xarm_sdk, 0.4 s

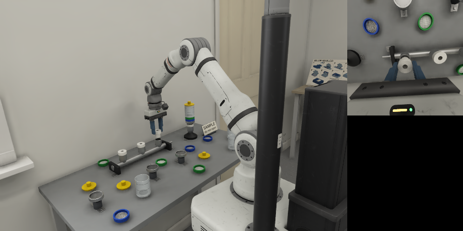R 675 -6 121, -1 -1 -100, -14 99 0, 39. Base. Camera -382 613 585, 78 -54 -30, -58 -81 -6
arm.set_servo_cartesian([675.2, -6.4, 120.9, -179.7, -0.4, -171.7])
arm.set_gripper_position(298)
base.move(0.0, 0.0, 0.0)

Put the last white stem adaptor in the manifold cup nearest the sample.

arm.set_servo_cartesian([675.6, -6.4, 111.5, -179.7, -0.3, -171.7])
arm.set_gripper_position(222)
